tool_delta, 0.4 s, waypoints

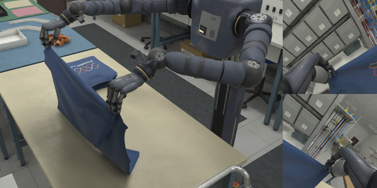R -437 588 1347, -33 92 -22, -76 -39 -51, 0, tips 15 38 125, 22 50 126, 7 51 126, -12 47 121, -27 49 109. L -95 588 840, -32 92 -22, 76 39 51, 0, tips 17 -38 124, 22 -52 126, 3 -46 124, -12 -47 122, -27 -49 109. Base. Camera 1783, 0 54 84, 100 0 0

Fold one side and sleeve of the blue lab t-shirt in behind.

R501538453485500500500t506543475i496476487m497487493r500501501l500500500 L500462453517500500500t504459476i496527486m503509495r500500500l500500500 B500500500
